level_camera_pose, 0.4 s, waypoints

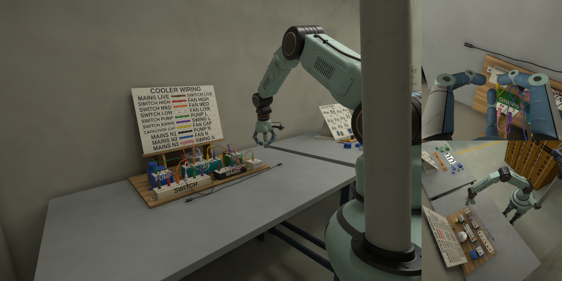R 270 287 1083, 11 97 21, -92 18 -34, 23, tips 0 -19 133, 17 9 132, -17 10 132. Base. Camera 1227, -1 22 98, 100 6 0
R568572521511597521408518466023t500500500i500500500m500500500 B500500500

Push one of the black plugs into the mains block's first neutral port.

R587596534539588527429548448023t500499500
